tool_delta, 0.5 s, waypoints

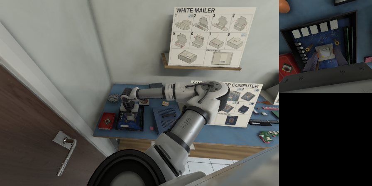R -62 592 357, 1 100 2, 100 -1 -6, 53. Base. Head -16 45. Camera 621, 0 71 71, 100 0 0

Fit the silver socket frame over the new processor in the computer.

R499498501501498500490 B500500500 E500500
